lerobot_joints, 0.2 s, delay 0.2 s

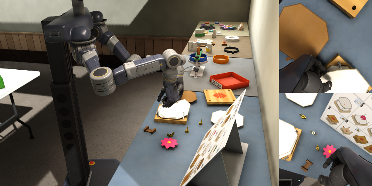R joints 61 82 -78 77 83 -103 45, 452 -349 1049, -58 35 -74, 64 -37 -67, 9, tips 15 30 125, 15 64 126, 7 43 74, -10 40 66, -22 39 59. L joints -15 52 -9 44 28 -94 95, 553 -70 911, -27 -80 -53, -17 -50 85, 6, tips 15 -32 124, 16 -62 126, 6 -44 74, -10 -40 66, -22 -39 59. Torso joints 651. Base. Camera 399 -1498 1658, -4 90 -44, 100 2 -5
{"right_j1.pos": 61.2, "right_j2.pos": 82.1, "right_j3.pos": -77.9, "right_j4.pos": 76.9, "right_j5.pos": 83.3, "right_j6.pos": -103.1, "right_j7.pos": 45.3, "right_grip.pos": 10, "right_thumb_x.pos": 14.9, "right_thumb_y.pos": 29.6, "right_thumb_z.pos": 124.6, "right_index_x.pos": 15.5, "right_index_y.pos": 64.4, "right_index_z.pos": 126.0, "right_middle_x.pos": 6.6, "right_middle_y.pos": 43.3, "right_middle_z.pos": 73.8, "right_ring_x.pos": -9.6, "right_ring_y.pos": 40.1, "right_ring_z.pos": 65.9, "right_little_x.pos": -21.7, "right_little_y.pos": 39.3, "right_little_z.pos": 59.3, "left_j1.pos": -14.8, "left_j2.pos": 51.7, "left_j3.pos": -9.3, "left_j4.pos": 44.3, "left_j5.pos": 28.4, "left_j6.pos": -93.9, "left_j7.pos": 94.6, "left_grip.pos": 6, "left_thumb_x.pos": 15.2, "left_thumb_y.pos": -31.8, "left_thumb_z.pos": 124.5, "left_index_x.pos": 15.5, "left_index_y.pos": -62.2, "left_index_z.pos": 125.7, "left_middle_x.pos": 5.8, "left_middle_y.pos": -43.5, "left_middle_z.pos": 74.0, "left_ring_x.pos": -9.7, "left_ring_y.pos": -40.3, "left_ring_z.pos": 65.8, "left_little_x.pos": -21.6, "left_little_y.pos": -39.2, "left_little_z.pos": 59.4, "t1.pos": 651.2, "forward.pos": 0.0, "left.pos": 0.0, "turn_left.pos": 0.0}

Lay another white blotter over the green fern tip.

{"right_j1.pos": 61.2, "right_j2.pos": 82.1, "right_j3.pos": -77.9, "right_j4.pos": 76.9, "right_j5.pos": 83.3, "right_j6.pos": -103.1, "right_j7.pos": 45.3, "right_grip.pos": 10, "right_thumb_x.pos": 14.9, "right_thumb_y.pos": 29.6, "right_thumb_z.pos": 124.6, "right_index_x.pos": 15.3, "right_index_y.pos": 64.4, "right_index_z.pos": 126.0, "right_middle_x.pos": 6.6, "right_middle_y.pos": 43.4, "right_middle_z.pos": 73.7, "right_ring_x.pos": -9.7, "right_ring_y.pos": 40.3, "right_ring_z.pos": 65.6, "right_little_x.pos": -21.6, "right_little_y.pos": 39.2, "right_little_z.pos": 59.2, "left_j1.pos": -14.5, "left_j2.pos": 51.5, "left_j3.pos": -8.5, "left_j4.pos": 44.8, "left_j5.pos": 29.2, "left_j6.pos": -94.0, "left_j7.pos": 94.5, "left_grip.pos": 0, "left_thumb_x.pos": 15.2, "left_thumb_y.pos": -36.8, "left_thumb_z.pos": 124.4, "left_index_x.pos": 16.5, "left_index_y.pos": -56.2, "left_index_z.pos": 125.7, "left_middle_x.pos": 5.7, "left_middle_y.pos": -43.5, "left_middle_z.pos": 74.0, "left_ring_x.pos": -9.7, "left_ring_y.pos": -40.3, "left_ring_z.pos": 65.9, "left_little_x.pos": -21.5, "left_little_y.pos": -39.1, "left_little_z.pos": 59.3, "t1.pos": 651.2, "forward.pos": 0.0, "left.pos": -0.1, "turn_left.pos": 0.0}
